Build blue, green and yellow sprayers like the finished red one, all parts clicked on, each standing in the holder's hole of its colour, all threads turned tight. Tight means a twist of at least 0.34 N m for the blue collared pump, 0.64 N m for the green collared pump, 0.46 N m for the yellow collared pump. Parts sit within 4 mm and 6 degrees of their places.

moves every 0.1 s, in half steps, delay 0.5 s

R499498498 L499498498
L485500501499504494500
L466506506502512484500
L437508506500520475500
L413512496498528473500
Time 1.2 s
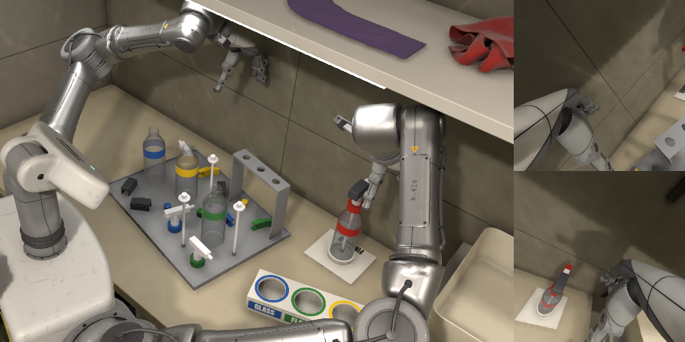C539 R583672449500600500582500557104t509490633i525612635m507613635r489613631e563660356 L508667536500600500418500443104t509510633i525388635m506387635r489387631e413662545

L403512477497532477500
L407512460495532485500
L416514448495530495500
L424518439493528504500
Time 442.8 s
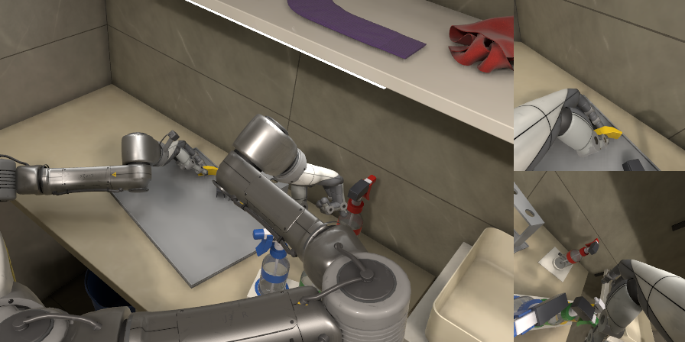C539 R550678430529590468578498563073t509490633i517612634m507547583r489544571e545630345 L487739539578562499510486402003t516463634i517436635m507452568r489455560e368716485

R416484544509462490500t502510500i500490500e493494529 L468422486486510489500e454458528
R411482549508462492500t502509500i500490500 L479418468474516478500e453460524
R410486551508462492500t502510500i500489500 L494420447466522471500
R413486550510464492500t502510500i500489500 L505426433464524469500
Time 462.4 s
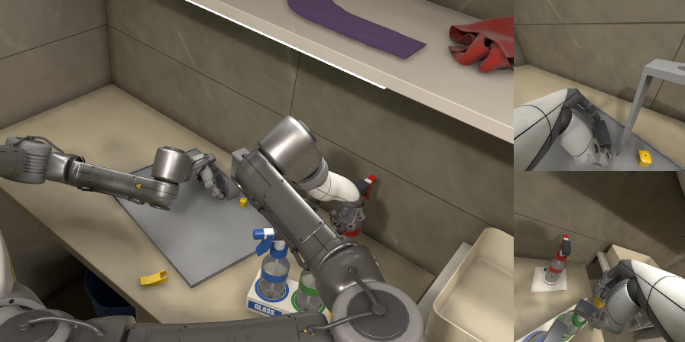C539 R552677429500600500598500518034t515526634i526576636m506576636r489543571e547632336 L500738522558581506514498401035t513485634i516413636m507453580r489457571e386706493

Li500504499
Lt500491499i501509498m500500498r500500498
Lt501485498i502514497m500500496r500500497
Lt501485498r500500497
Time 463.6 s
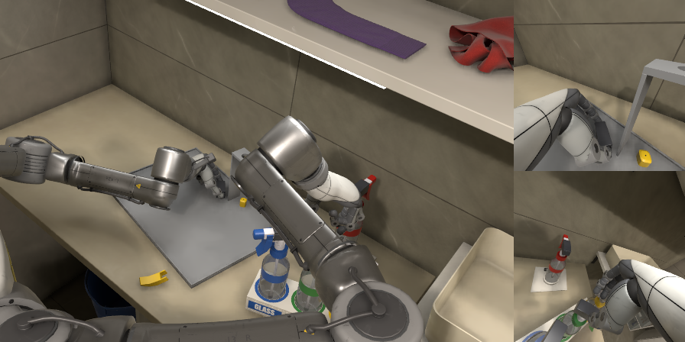C539 R552677429500600500598500518034t515526634i526576636m506576636r489543571e547632336 L500738522558581506514498401027t513482634i517422636m507453574r489456566e386706493

L476438497500504500500t501486498m500499498
L470442489500518500500t501485498m500499499r500498499e461468526
L462456479502540500500t501485498m500499499e429458531
L452476468504556501500t501485498e405452529
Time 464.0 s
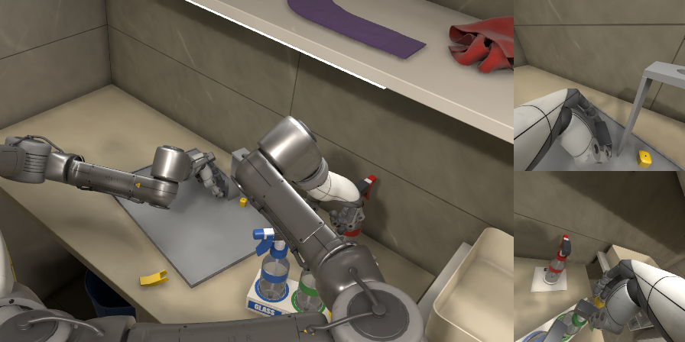C539 R552677429500600500598500518034t515526634i526576636m506576636r489543571e547632336 L499736521558581506514498401027t513481634i517422636m507453570r489456563e385706494

L444488458504564501500t501485498
L443498452504568501500t501485498
L446506450502568500500t501485498
L450516451502566500500t501485498
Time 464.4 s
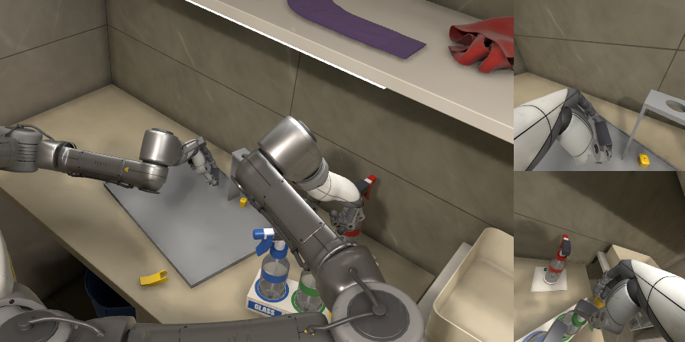C539 R553677429500600500598500518034t515526634i526576636m506576636r489543571e547632336 L494725520559581501504498400028t513481634i517422636m507452568r489454561e380701497

L453526454502566500500t501485498
L463530465502558500500t501485498
L476526480502542500500t501485498
L488520489500526500500t501485498e507460514
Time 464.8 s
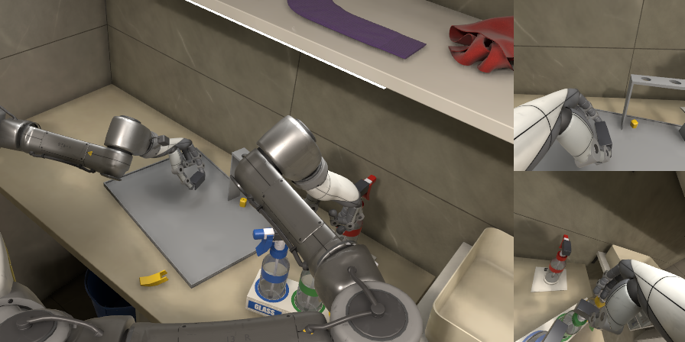C539 R552677429500600500598500518034t515526634i526576636m506576636r489543571e547632336 L483723510553582478459502409028t513481634i517422636m507451568r489453560e359691502

Lt501485498
L499502498t501485498
Lt501485498
Lt501485498
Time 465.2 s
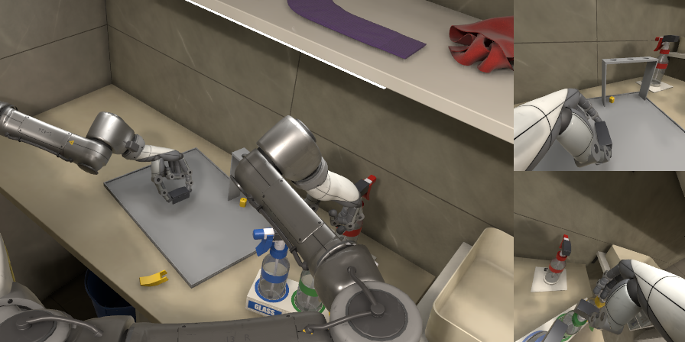C539 R552677429500600500598500518034t515526634i526576636m506576636r489543571e547632336 L474729501539583460425503434028t513481634i517422636m507451568r489453560e347678505

Lt501485498
Lt501485498
L500504498t501485498
L502514499499498498500t501485498
L504522499t501485498
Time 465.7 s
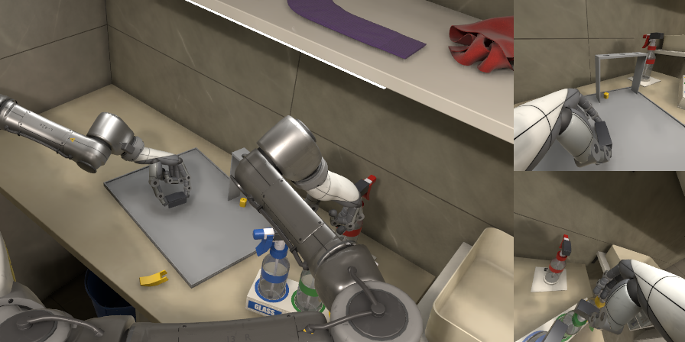C539 R552677429500600500598500518034t515526634i526576636m506576636r489543571e547632336 L473731500535583457420503440028t513481634i517422636m507451568r489453560e347673506

L504522499499498498500t501485498
L505520497499498498500t501485498
L500516498t501485498
L500510498t501485498
Lt501485498
Lt501485498
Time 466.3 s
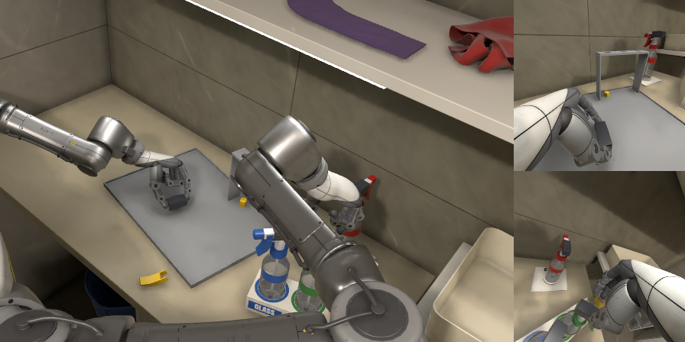C539 R552677429500600500598500518034t515526634i526576636m506576636r489543571e547632336 L474734501536582456421503439028t513481634i517422636m507451568r489453560e348676505

L499498498t501485498
Lt501485498
Lt501485498
Lt501485498
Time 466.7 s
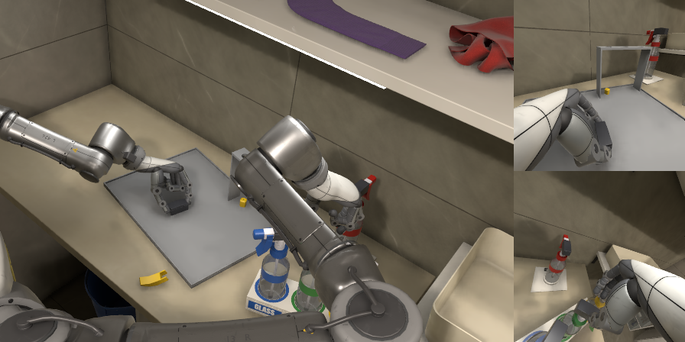C539 R552677429500600500598500518034t515526634i526576636m506576636r489543571e547632336 L474738501538582456421503439028t513481634i517422636m507451568r489453560e348680504

Lt501493499i501508498
Lt500500499i500501500
Lt500501500i500499500
hold
Lt500500501i500499500
Lt500501500i500499500
Lt499504500i500495500m500500501
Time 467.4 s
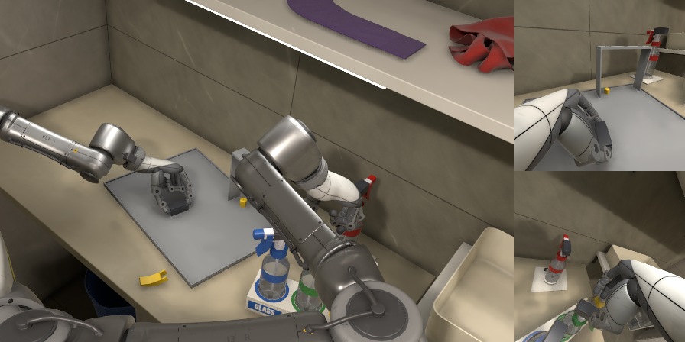C539 R552677429500600500598500518034t515526634i526576636m506576636r489543571e547632336 L474738501538582456421503439029t513482634i517422636m507451568r489453560e348680504

Lt499505500i500492500m500501506r500502505
Lm500502508r500503507
Lt500501500i500497500m500502508r500503507
L496486499t500498500m500500506r500501506
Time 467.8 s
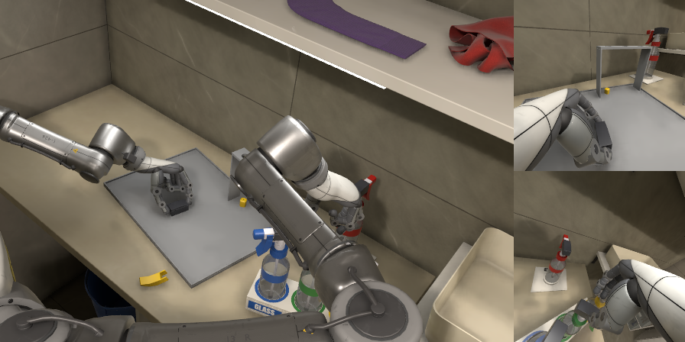C539 R552677429500600500598500518034t515526634i526576636m506576636r489543571e547632336 L474738501538582456421503439032t513484634i517420636m507451568r489453560e348680504

L493466504m500499504
L490446508500502500500t501496500i500503500m500499503r500500503
L490434506502506500500t501494500i500507500
L495426487510518502500t501491500i499505500
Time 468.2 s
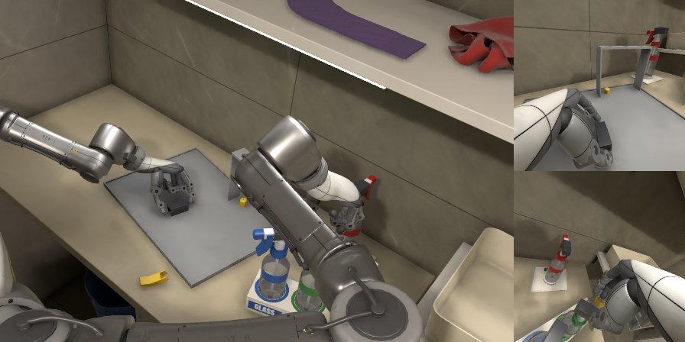C539 R552677429500600500598500518034t515526634i526576636m506576636r489543571e547632336 L474738501538582456421503439039t512488634i517413636m507453574r489456566e348680504

L506422458520534503500t501492500i499505499
L513432433526550504500t500501500i500504499
L517446418528558504500t500498499i501510499m500500499r500500499
L516460415531562501500t500501500i500502500m499500500r500500501
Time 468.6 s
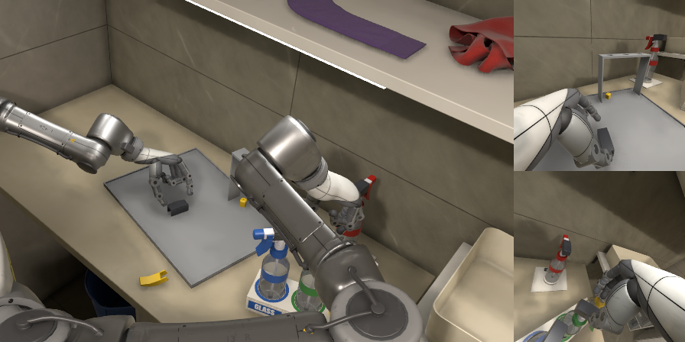C539 R552677429500600500598500518034t515526634i526576636m506576636r489543571e547632336 L473730502537582456421503439035t513485634i517414636m507453580r489456571e347674506

L512474414529562499500t500499500r500500501
L508482414529564499500t500493499i500504499m500500499r500500499
L503488415528564496500t500499500i500499500m500500501r500500499
L501496418528564496500t500498500i500501500m500500501
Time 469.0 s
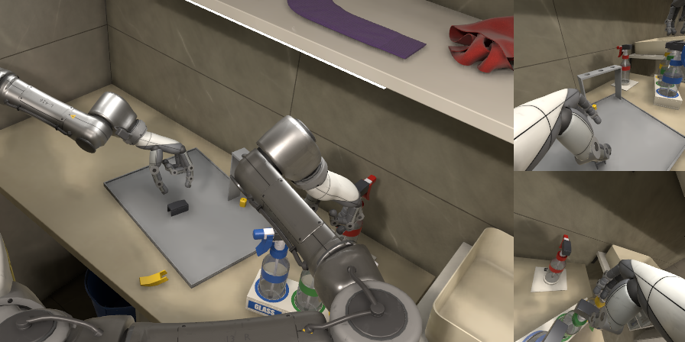C539 R552677429500600500598500518034t515526634i526576636m506576636r489543571e547632336 L474716493524589460407509464026t514479634i516421635m507453580r489457571e350659510

Re499500504 L498502421526564494500t500501501i500497501m500500501r500500501e560480506
Re499498504 L493508424524564493500e561484504
L490514426525566491500e557496503
L488522429523566491500e555504502
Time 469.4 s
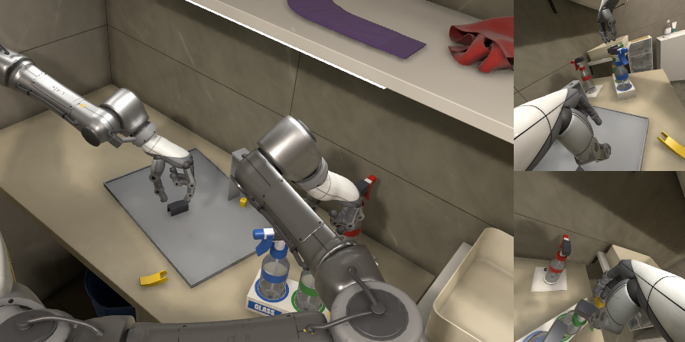C539 R552677429500600500598500518034t515526634i526576636m506576636r489543571e547632336 L475711476510596473401513511020t514476634i517425635m507453579r489457571e360649512

L485532433521564490500e557510501
L483544439519562490500
L482558445517560490500
L483558457512550491500
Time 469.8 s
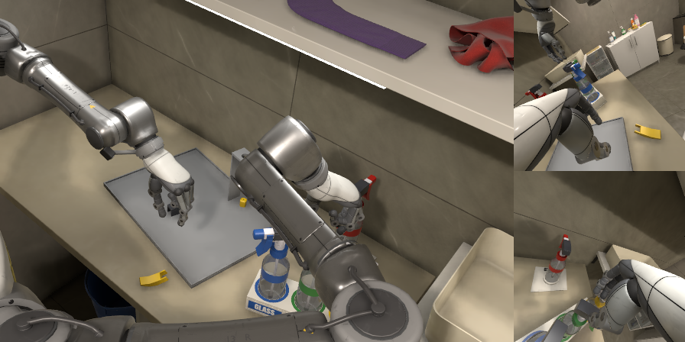C539 R552677429500600500598500518034t515526634i526576636m506576636r489543571e547632336 L474713461506599489418511556022t514476634i517423636m507453580r489457571e371645514

L488548473508532494500
L493530486503516497500
hold
hold
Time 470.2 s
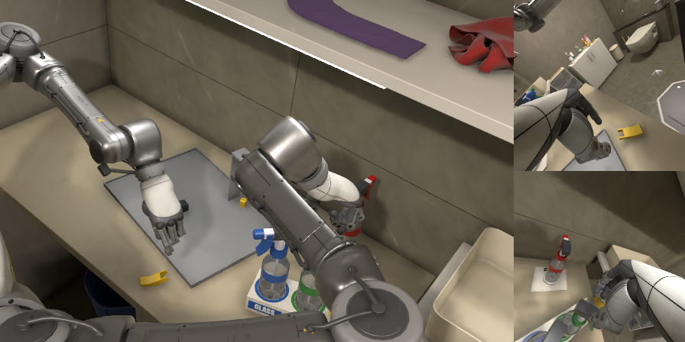C539 R552677429500600500598500518034t515526634i526576636m506576636r489543571e547631336 L472721448511599500453505588022t514476634i517423636m507453580r489457571e382647513

L500498500500500500500
hold
hold
hold
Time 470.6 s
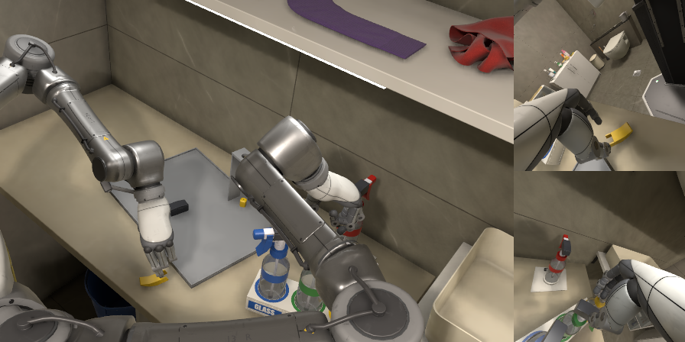C539 R552677429500600500598500518034t515526634i526576636m506576636r489543571e547631336 L470730443515599502473502596022t514476634i517423636m507453580r489457571e388653513

L499514498
L500530498502498500500
L502536499
L502534499
L500530498
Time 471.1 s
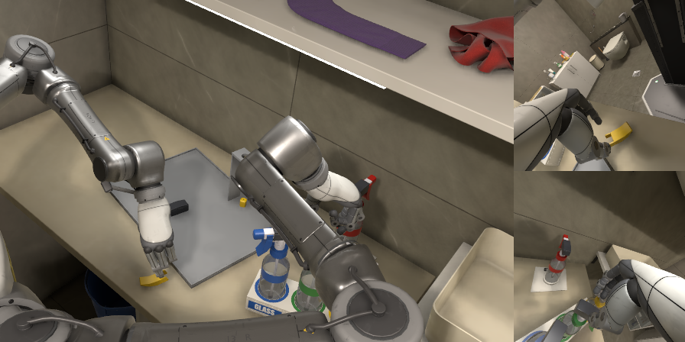C539 R552677429500600500598500518034t515526634i526576636m506576636r489543571e547631336 L470730444515599502473502596022t514476634i517423636m507453580r489457571e388653513

L500524498
L499514498
hold
L498498500
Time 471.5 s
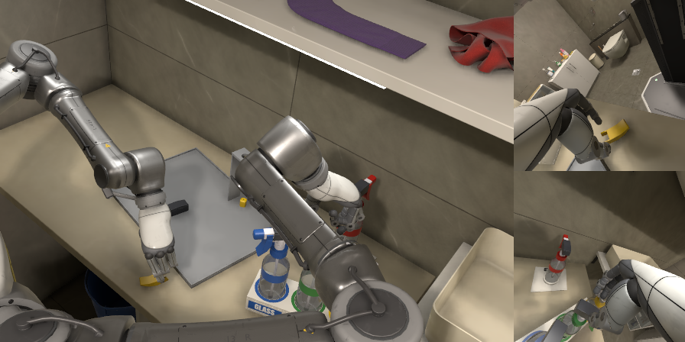C539 R552677429500600500598500518034t515526634i526576636m506576636r489543571e547631336 L470735444515599503472501596022t514476634i517423636m507453580r489457571e389657512

Lt500497500i499502500
Lt501494500i499505500
Lt501494500i500506500
Lt501495500i500506500
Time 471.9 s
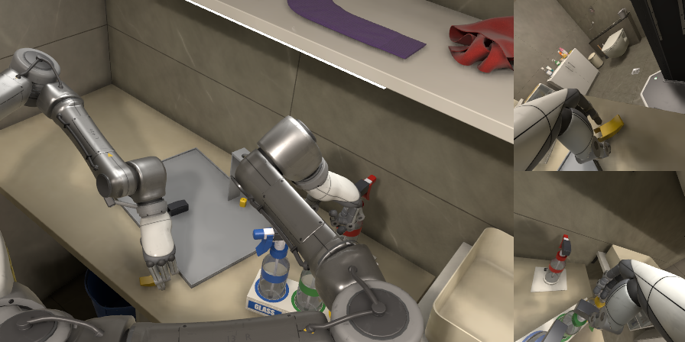C539 R552677429500600500598500518034t515526634i526576636m506576636r489543571e547631336 L471741443515599503472501596022t514476634i517423636m507453580r489457571e390661512

Lt501495500i501506500
Li500506500
Lt501496500i501506500
Lt500497499i500505499
Lt501488496i502512496m500500497r500500498
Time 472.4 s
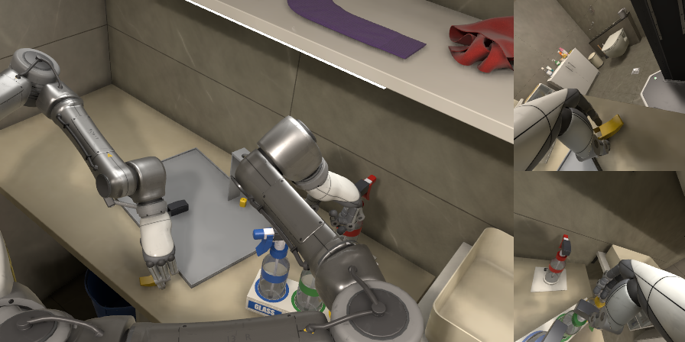C539 R552677429500600500598500518034t515526634i526576636m506576636r489543571e547631336 L471740444515599503472501596015t515471634i516426636m507453580r489457571e390661512

Lt502480493i503519492r500500497
Lt502478492i503520492m500500496r500500497
Lt502478493i503521493m500500497r500500497
Lt502479493i503520493m500500497r500500497
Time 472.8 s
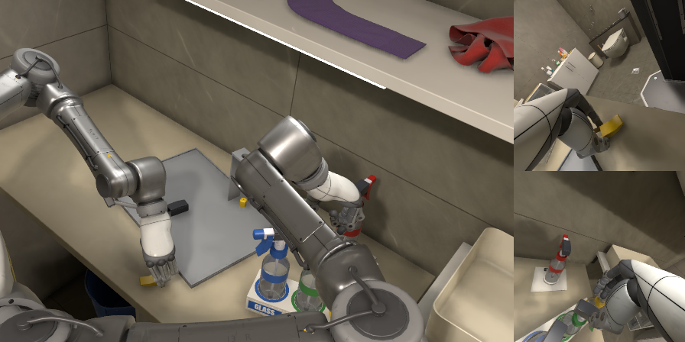C539 R552677429500600500598500518034t515526634i526576636m506576636r489543571e547631336 L471740444515599503472501596009t516467635i517431636m507453580r489457571e390661512

Lt502479493m500500497r500500497
Lt502479493m500500497r500500497
R496496499500498500500t500498500i500501500m500502500 L499496498t502479493m500500497r500499497
R486480507500486498500t499496500i500504500m500504500 L497476497t502479493m500500497r500499497
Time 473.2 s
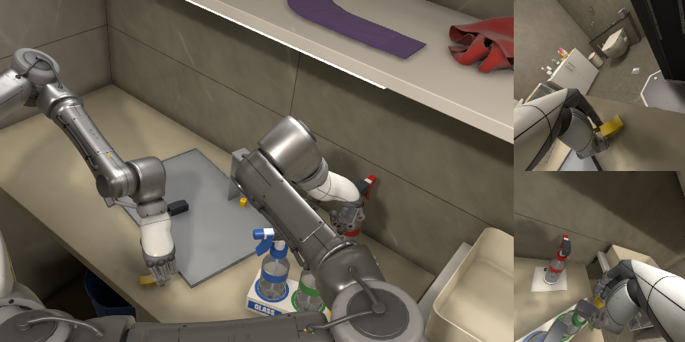C539 R552677429500600500598500518034t515526634i526576636m506576636r489543571e547631336 L471740444515599503472501596007t516466634i517433635m507453577r489457569e390661512

R473464518499470496500 L496452499t502479493m500500497r500499497
R448462537497454493500 L493430503t502479493m500500497e494444507
R426470553497446493500 L489418510500496502500t502479493m500499497r500499498
R415482565497444493500 L487410530500488502500t502479493
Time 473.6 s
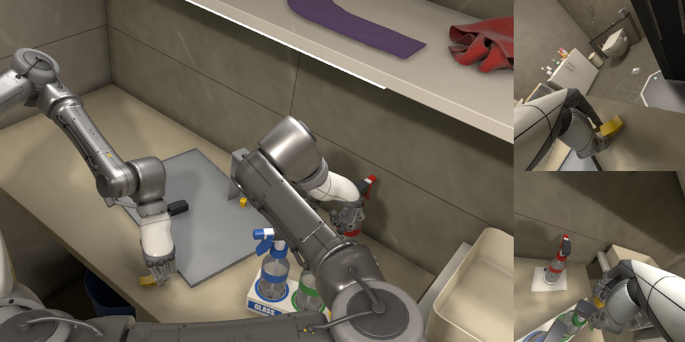C539 R552677429500600500598500518034t515526634i526576636m506576636r489543571e547631336 L471740444515599503472501596007t516466634i517433635m507452574r489456565e390661512

R412494568497444493500 L485412548499482504500t502479493i504521492r500498499
R410504569497446493500e491506555 L484418562499476506500t502479493
R410510568497450493500e488506561 L481426572498472508500t502479493
R413516566497452493500e485512566 L476434579498470508500t502479493
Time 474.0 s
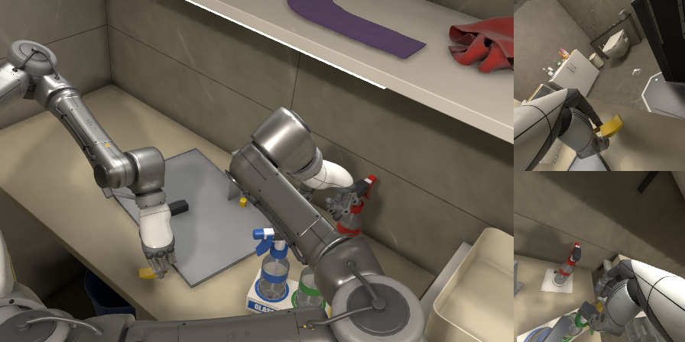C539 R547672433503600499593497537041t514522634i526580636m506580636r489543571e546629337 L470732444515599503472501596007t516466634i517433635m507452570r489455562e388655512

R413520566499452496500e486520562 L473440582498468508500t501479493
R415526566499452496500e484522562 L470446585499464506500t501479493
R417532565499452496500e479524565 L466452586497464505500t502479493
R418538563499454494500e477524562 L459456587497462505500t502479493i502520492
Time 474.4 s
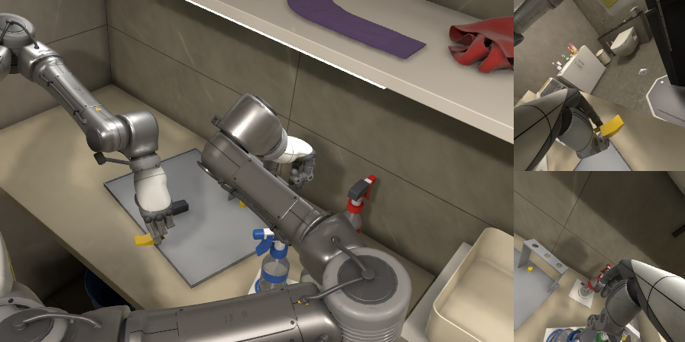C539 R530670447509600499570494571042t514522634i526580636m506580636r489543571e545629348 L467714453513599504461501592007t516466634i518434635m507451568r489453560e378641514

R420540563499454496500e473530565 L457458587497462503500t502479493
R424546560499454496500e471536563 L451460585497462503500t502478493
R427552559499456496500e470538561 L448462582496460501500t502478493
R429560557499456496500e468540558 L443464579496458501500t502478493
